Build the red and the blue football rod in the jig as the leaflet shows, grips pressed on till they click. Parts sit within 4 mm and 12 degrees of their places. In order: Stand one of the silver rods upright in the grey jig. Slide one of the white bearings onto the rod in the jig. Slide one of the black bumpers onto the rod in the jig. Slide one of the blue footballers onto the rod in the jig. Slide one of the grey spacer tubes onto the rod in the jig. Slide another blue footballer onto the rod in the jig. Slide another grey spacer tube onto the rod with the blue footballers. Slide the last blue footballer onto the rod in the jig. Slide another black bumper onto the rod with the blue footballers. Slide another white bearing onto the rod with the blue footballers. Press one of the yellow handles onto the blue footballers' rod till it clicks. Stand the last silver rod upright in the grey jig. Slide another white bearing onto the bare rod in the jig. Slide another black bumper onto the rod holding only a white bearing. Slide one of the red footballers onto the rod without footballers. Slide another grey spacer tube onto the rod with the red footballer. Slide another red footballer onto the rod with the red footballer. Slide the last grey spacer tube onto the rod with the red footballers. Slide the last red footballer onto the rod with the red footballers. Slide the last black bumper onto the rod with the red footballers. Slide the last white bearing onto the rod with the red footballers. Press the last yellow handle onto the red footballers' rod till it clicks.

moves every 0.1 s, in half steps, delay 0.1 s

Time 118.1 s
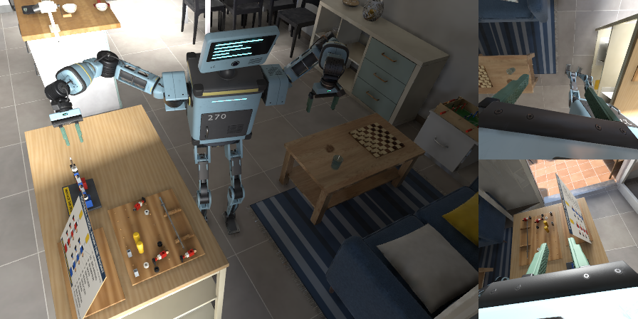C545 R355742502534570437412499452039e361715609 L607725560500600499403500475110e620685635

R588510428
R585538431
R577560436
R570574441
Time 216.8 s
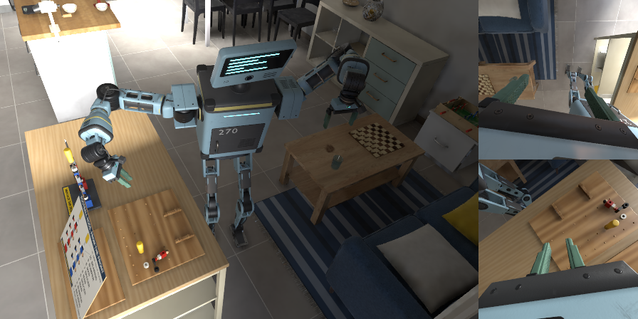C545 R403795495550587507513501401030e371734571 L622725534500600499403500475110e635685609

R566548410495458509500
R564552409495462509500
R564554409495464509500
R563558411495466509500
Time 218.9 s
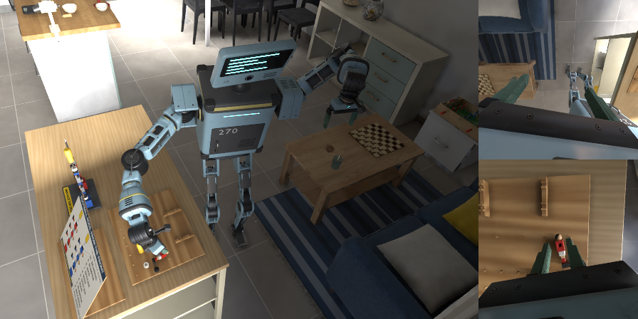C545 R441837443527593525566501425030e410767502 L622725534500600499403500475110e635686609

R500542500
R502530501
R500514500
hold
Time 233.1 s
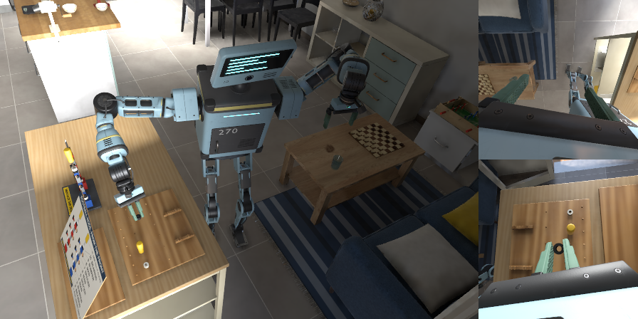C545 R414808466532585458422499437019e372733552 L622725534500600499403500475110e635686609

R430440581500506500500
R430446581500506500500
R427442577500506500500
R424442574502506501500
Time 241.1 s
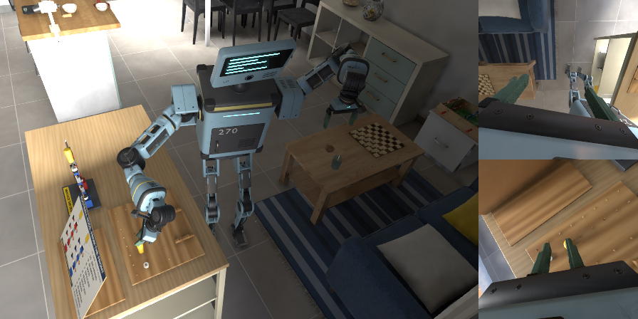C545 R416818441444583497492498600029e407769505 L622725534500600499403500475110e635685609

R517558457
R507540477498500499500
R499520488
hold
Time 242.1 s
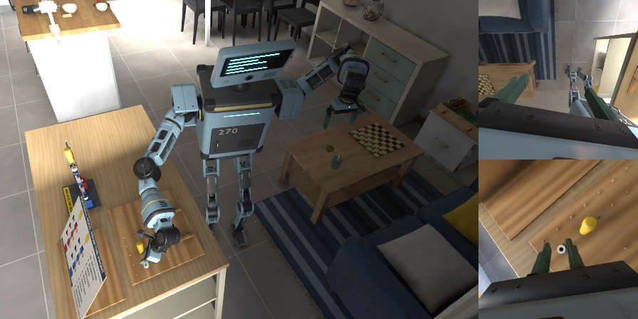C545 R422833430445583502502499600029e423773498 L622725534500600499403500475110e635685609

R500536500
R500548500
R500550500
R500542500
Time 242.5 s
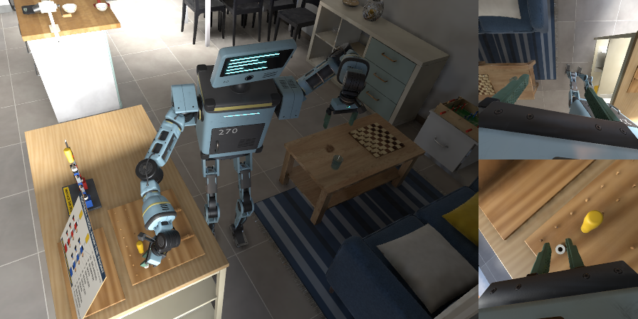C545 R422839430445583502502499600029e425776498 L622725534500600499403500475110e635685609

R500530500500500500500
R500516500
hold
hold
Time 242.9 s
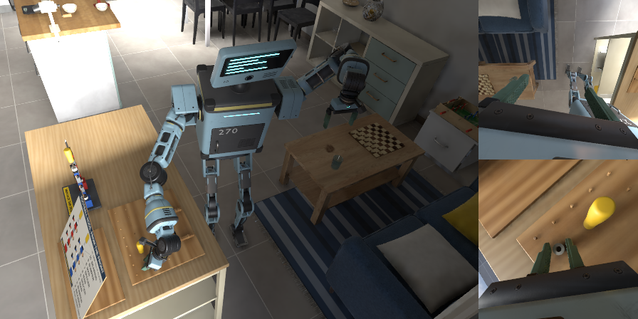C545 R422847430445583502502499600029e429778498 L622725534500600499403500475110e635685609

R500500500500500500471
hold
hold
hold
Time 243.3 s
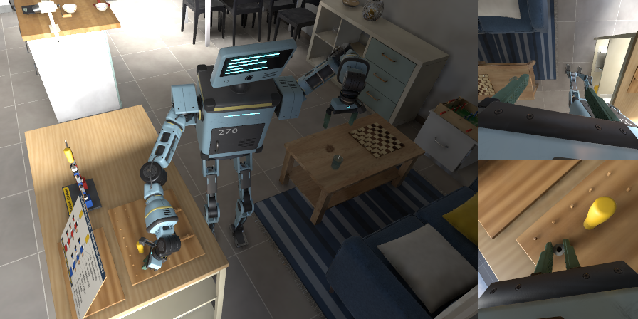C545 R422847430445583502502499600020e429778498 L622725534500600499403500475110e635685609

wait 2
R499478502500498500500
R496454507500494500500
R490436520501488498500
R487426534501482498500
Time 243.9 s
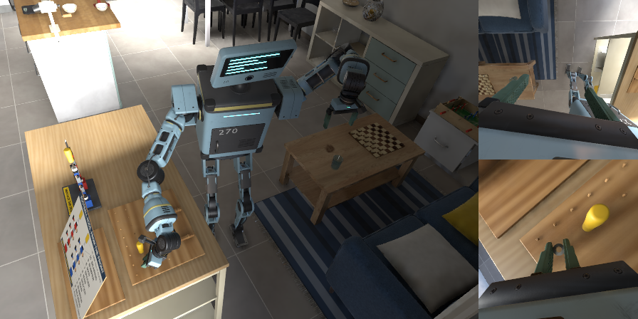C545 R422842430445583501500499600020e424776498 L622725534500600499403500475110e635685609

R482418545500476500500
R476416553500470500500
R471414562502466501500
R467412569503460499500
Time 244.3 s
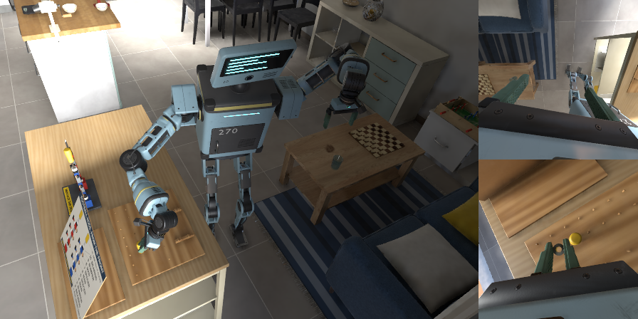C545 R419827438445583492484499599020e404769507 L622725534500600499403500475110e635685609

R464410571501456498500
R457412575500452500500
R454418578502450501500
R453420579503446499500
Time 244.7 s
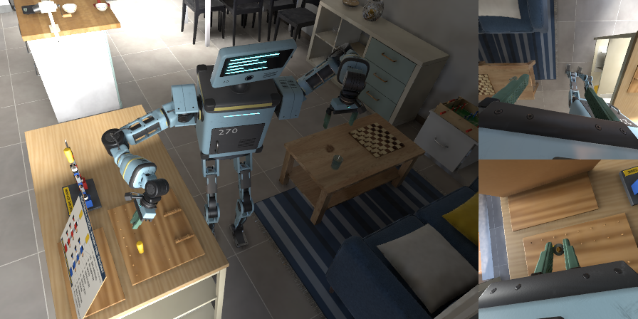C545 R410805455452583473450499587020e384755525 L622725534500600499403500475110e635685609

R450424580501444498500
R446426580500444500500e462410667
R442430578500444500500e487418675
R440436577501446498500e508434674
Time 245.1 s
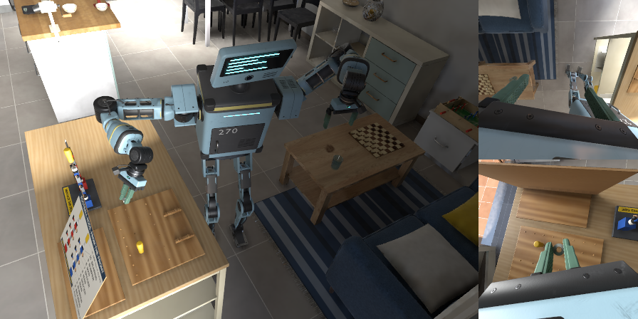C545 R399789473466584457419498559020e371736557 L622725534500600499403500475110e635685609

R440442575501448498500e528442660
R441444568498452499500
R441454562500456500500
R438456560500458500500e524532586
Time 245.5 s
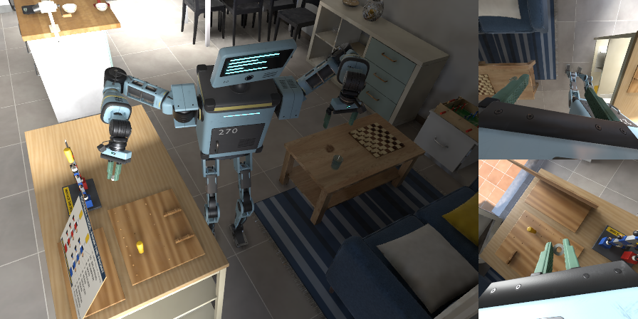C545 R386776490487584448403499524020e376723592 L622725534500600499403500475110e635686609

R432458564500456500500e513572567
R425462567502456501500e510566546
R418464573502456501500e509542527
R412464572502456501500e502528510
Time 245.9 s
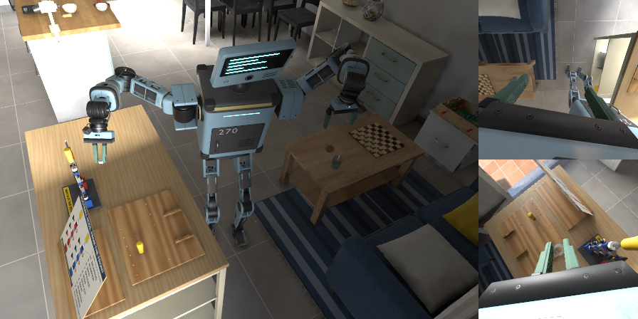C545 R371767504505584446400500491020e380734608 L622725534500600499403500475110e635685609

R406468571502458501500
R401476566502464501500
R396482564501470503500
R397490557503476504500
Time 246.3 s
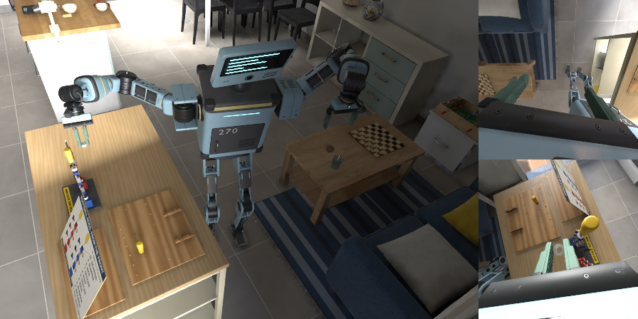C545 R351759520521584450408500462020e379738608 L622725534500600499403500475110e635685609

R405502546504488502500
R423514533
R452526518
R478530507
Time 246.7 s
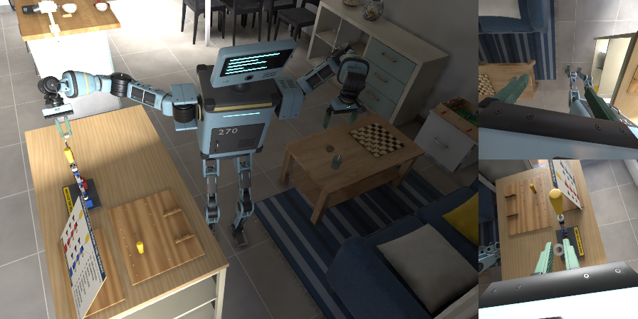C545 R332759530527584452412500452020e376736599 L622725534500600499403500475110e635685609

R493528501
R498524499
R501520498
R500516500
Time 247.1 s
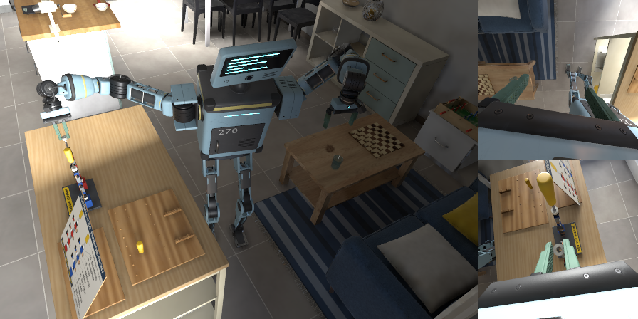C545 R328765531526584453412500452020e375738599 L622725534500600499403500475110e635685609

hold
hold
hold
hold
hold
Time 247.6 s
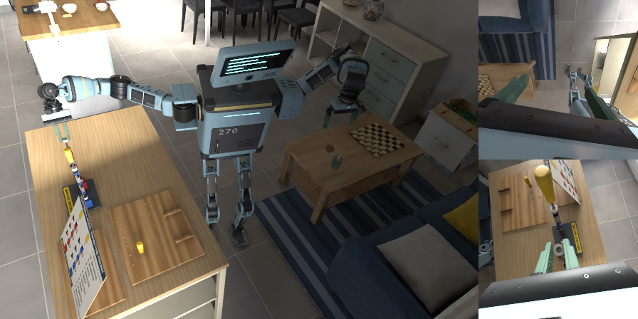C545 R328767532526585453412500452020e375739599 L622725534500600499403500475110e635685609

R500522500
R500544500
R500558500
R500566500
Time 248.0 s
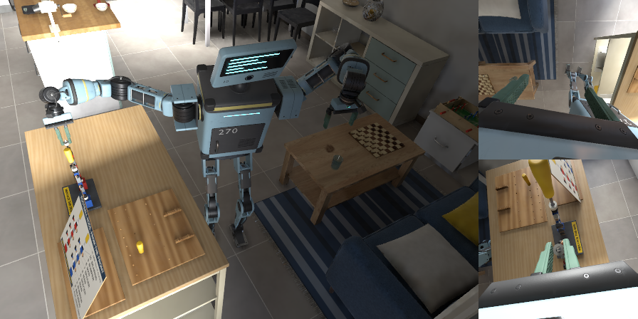C545 R328772531526585453412500452020e376741600 L622725534500600499403500475110e635685609

R500554500
R500534500
R500516500
R500504500500500500513
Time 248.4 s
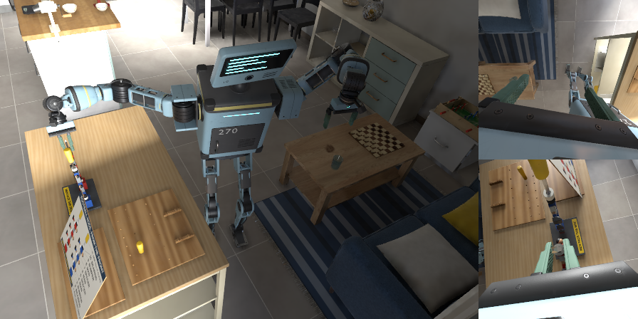C545 R328784531526585453412500452020e376745601 L622725534500600499403500475110e635685609

R500500500
hold
hold
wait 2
R492490516
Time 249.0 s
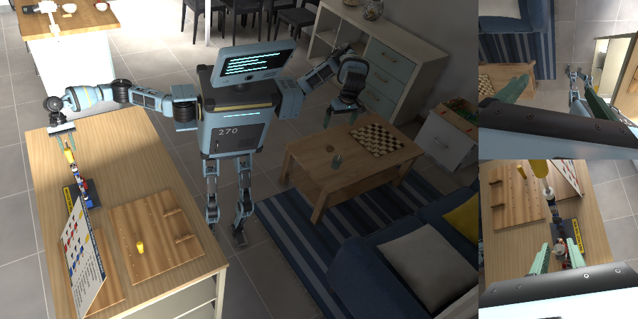C545 R328784531526584453412500452033e376746601 L622725534500600499403500475110e635685609

R484476532
R486456549
R495440558498500499506
R519432550
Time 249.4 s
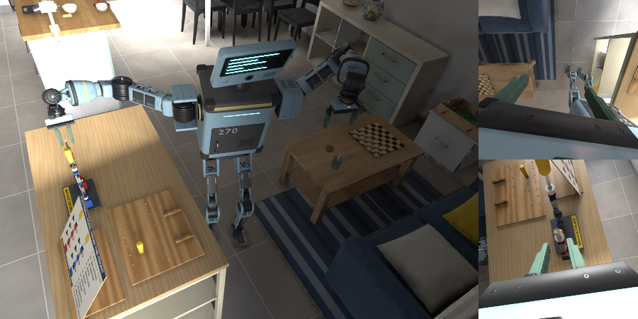C545 R326777540526584453412500452033e377743603 L621725534500600499403500475110e635685609

R547432526496500498500e524486546
R571448493496500498500e527498545
R587466461496500498500e523504539
R592488434495500497500
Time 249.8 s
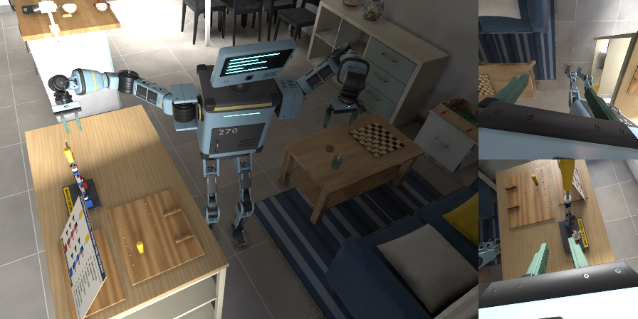C545 R337764542526583451412500452039e381739612 L622725534500600499403500475110e635685609

R590508420494500495500
R585522413494498495500
R582530409493498496500
R578536407493500496500e487520478
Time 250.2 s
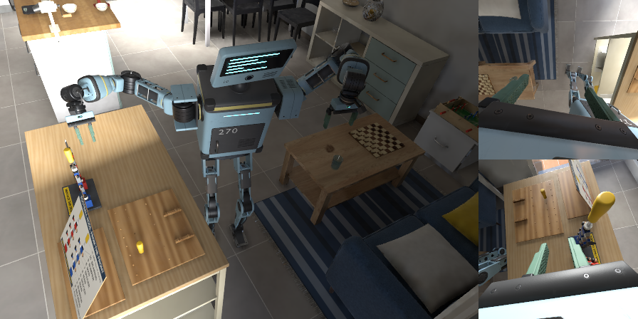C545 R354765528528581448412500452039e383742615 L622725534500600499403500475110e635685609

R575542406493500496500e482520469
R570546406493500496500e479516462
R568548407493500496500e476512454
R568552407493500496500e474510449
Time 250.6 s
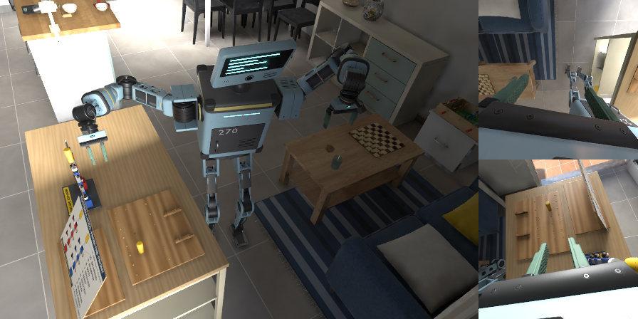C545 R373776505530577444412499452039e380745609 L622725534500600499403500475110e635686609

R568556407493500496500e474508440
R565556407493500496500e475504431
R562560408495500497500e475502425
R561562410495502497500e478502419
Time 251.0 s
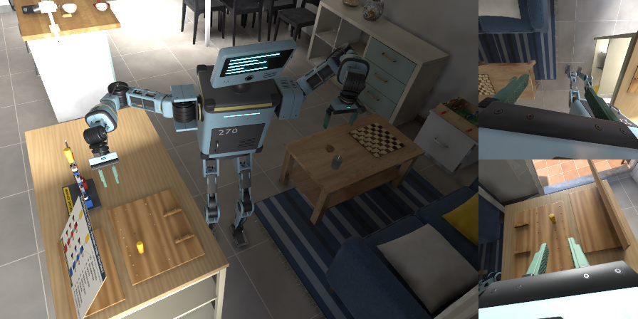C545 R388788485532574441412500452039e374747596 L622725534500600499403500475110e635686609

R562564413495502497500
R560566412495500497500
R560570414495500497500
R560576416
